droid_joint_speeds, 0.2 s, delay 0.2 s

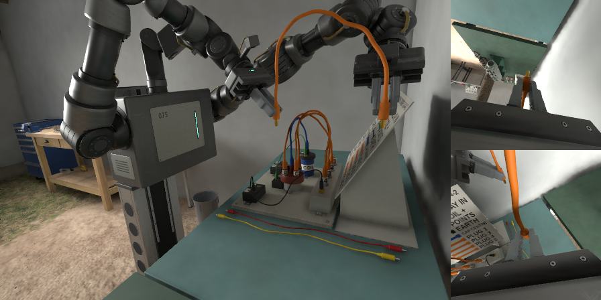R joints 151 -3 -107 115 -73 11 34, 487 -29 1172, 69 -12 -71, -17 -98 0, 14. L joints 114 -7 -116 18 -62 71 58, 699 -15 1172, 6 -71 -71, 100 9 0, 14. Torso joints 662. Base. Camera 732 -535 1237, -59 76 -26, 80 59 -9

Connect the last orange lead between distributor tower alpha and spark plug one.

[0.00, -0.01, 0.00, -0.01, 0.00, 0.00, 0.00, 1.00, 0.00, 0.01, 0.00, 0.01, 0.00, 0.00, -0.01, 1.00, 0.000, 0.000, 0.000, 0.55]
